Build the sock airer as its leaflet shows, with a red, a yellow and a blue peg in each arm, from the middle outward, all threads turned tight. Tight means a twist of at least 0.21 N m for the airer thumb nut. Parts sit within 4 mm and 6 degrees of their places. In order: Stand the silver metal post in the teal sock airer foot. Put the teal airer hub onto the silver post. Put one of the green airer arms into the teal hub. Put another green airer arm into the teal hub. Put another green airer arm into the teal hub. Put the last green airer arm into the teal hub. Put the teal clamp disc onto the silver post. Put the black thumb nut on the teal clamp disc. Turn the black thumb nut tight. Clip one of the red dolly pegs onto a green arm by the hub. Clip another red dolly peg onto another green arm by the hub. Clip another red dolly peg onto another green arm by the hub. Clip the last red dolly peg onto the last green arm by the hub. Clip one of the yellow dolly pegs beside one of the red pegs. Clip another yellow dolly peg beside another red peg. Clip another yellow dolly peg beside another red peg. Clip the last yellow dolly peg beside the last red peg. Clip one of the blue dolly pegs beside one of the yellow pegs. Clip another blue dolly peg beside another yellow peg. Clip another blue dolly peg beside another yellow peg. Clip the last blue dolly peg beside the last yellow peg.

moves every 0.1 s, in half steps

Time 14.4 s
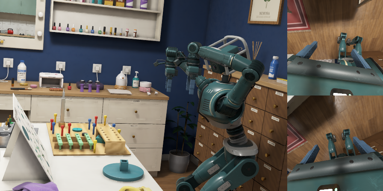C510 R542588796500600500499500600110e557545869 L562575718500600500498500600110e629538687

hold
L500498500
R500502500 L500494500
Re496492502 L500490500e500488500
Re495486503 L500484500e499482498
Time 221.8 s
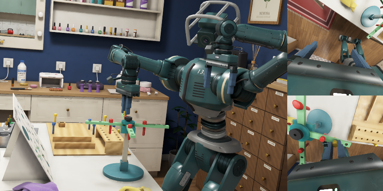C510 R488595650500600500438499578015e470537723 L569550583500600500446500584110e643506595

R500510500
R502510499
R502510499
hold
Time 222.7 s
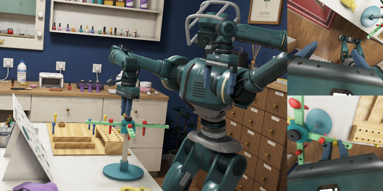C510 R488597650500600500438499578026e470538722 L569550583500600500446500584110e643506595

hold
hold
hold
R500484500
R499468503
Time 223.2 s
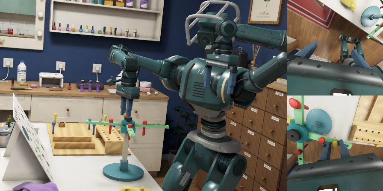C510 R488596650500600501438499578028e470537722 L569551583500600500446500584110e643506595

R500462509499510498500
R499466519501522497500
R496478531503538494500
R495488541504554491500
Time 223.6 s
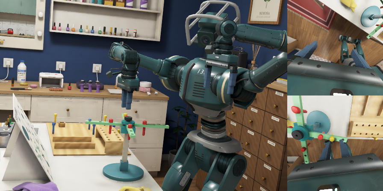C510 R488589654502600501452500587028e470534727 L569551583500600500446500584110e643506595

R496498552506566490500e497492549
R496504556507572492500
R494510557510574493500
R494512557511574492500
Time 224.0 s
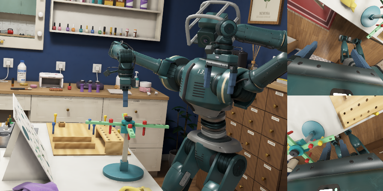C510 R487590666509599503503496600028e469533738 L569550583500600500446500584110e643506595

R494514557513574491500
R494516557514574493500e504500554
R495516559514574493500
R495516559517572493500
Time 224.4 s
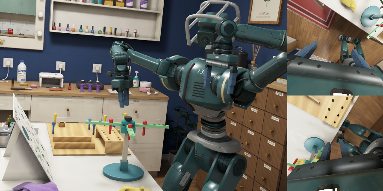C510 R485593678518598505555486582028e470534751 L569550583500600500446500584110e643506595

R495518559520574494500
R494520557520572494500
R494520557522572495500e512506548
R494520557524572494500e514504543
